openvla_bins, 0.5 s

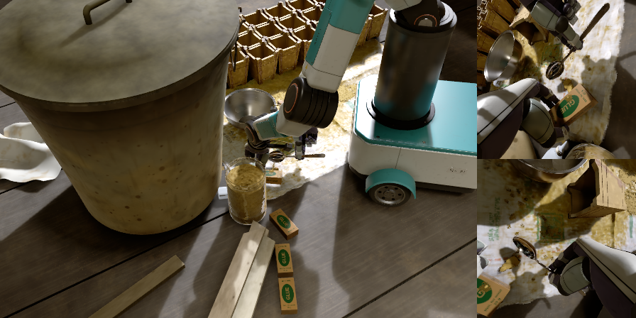R 197 -10 1595, 0 99 14, 21 -14 97, 0, tips 16 41 121, 25 54 121, 7 55 122, -8 29 64, -17 31 56. L 63 46 1558, -13 89 43, -12 42 -90, 36, tips 15 -19 122, 24 -71 123, 6 -71 122, -8 -28 65, -16 -31 57. Camera 1204, -4 -69 -72

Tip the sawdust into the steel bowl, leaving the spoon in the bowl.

131 137 137 127 119 118 0 128 128 128 128 128 128 128 128 128 128 128 128 128 128 128 129 135 135 128 128 128 60 128 128 128 128 128 128 128 128 128 128 128 128 128 128 128
